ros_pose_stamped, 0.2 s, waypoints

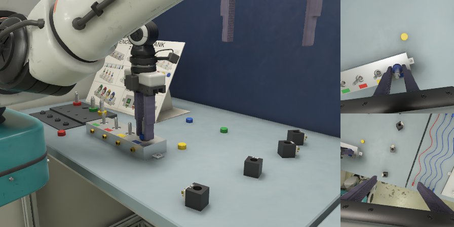R 360 -420 309, 0 0 -100, 0 -100 0, 128. L 431 -83 43, 0 0 -100, -30 -96 0, 31. Base. Camera -188 -635 339, 77 58 -28, 60 -80 1
right_pose: {position: {x: 0.3599, y: -0.4197, z: 0.3086}, orientation: {x: -1.000, y: 0.001, z: 0.001, w: 0.001}}
right_gripper: {position: 0.1280}
left_pose: {position: {x: 0.4311, y: -0.0828, z: 0.0425}, orientation: {x: -0.989, y: 0.150, z: -0.002, w: 0.001}}
left_gripper: {position: 0.0308}
base: {forward: 0.0000, left: 0.0000, turn_left: 0.000}

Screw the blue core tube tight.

right_pose: {position: {x: 0.3599, y: -0.4198, z: 0.3086}, orientation: {x: -1.000, y: 0.001, z: 0.001, w: 0.001}}
left_pose: {position: {x: 0.4317, y: -0.0835, z: 0.0425}, orientation: {x: -0.926, y: 0.379, z: -0.002, w: 0.000}}
left_gripper: {position: 0.0000}
